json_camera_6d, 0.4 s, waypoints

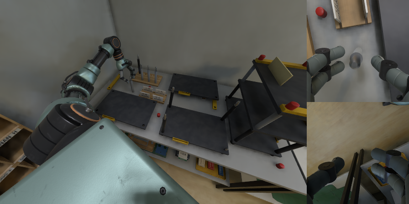R 344 574 473, 17 65 74, -61 -52 60, 36, tips 0 -27 145, 12 26 147, -12 26 147. L -165 -163 752, 28 70 66, -52 69 -51, 35, tips 0 27 145, 12 -25 147, -12 -26 147. Base. Head 40 50. Camera 1402, 0 -64 -77
{"right": {"position": [0.344, 0.574, 0.473], "rotation": [-0.775, 0.554, -0.304, -0.608, -0.522, 0.599], "gripper": 0.036, "thumb": [0.000, -0.027, 0.145], "index": [0.012, 0.026, 0.147], "middle": [-0.012, 0.026, 0.147]}, "left": {"position": [-0.165, -0.163, 0.752], "rotation": [0.805, 0.203, -0.558, -0.524, 0.686, -0.506], "gripper": 0.035, "thumb": [0.000, 0.027, 0.145], "index": [0.012, -0.025, 0.147], "middle": [-0.012, -0.026, 0.147]}, "base": [0.000, 0.000, 0.000], "head": [0.698, 0.874]}

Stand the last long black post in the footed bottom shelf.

{"right": {"position": [0.344, 0.574, 0.473], "rotation": [-0.775, 0.554, -0.304, -0.608, -0.522, 0.598], "gripper": 0.036, "thumb": [0.000, -0.027, 0.145], "index": [0.012, 0.026, 0.147], "middle": [-0.012, 0.026, 0.147]}, "left": {"position": [-0.162, -0.222, 0.717], "rotation": [0.843, 0.067, -0.534, -0.375, 0.785, -0.494], "gripper": 0.035, "thumb": [0.000, 0.026, 0.145], "index": [0.012, -0.025, 0.147], "middle": [-0.012, -0.026, 0.146]}, "base": [0.000, 0.000, 0.000], "head": [0.697, 0.874]}
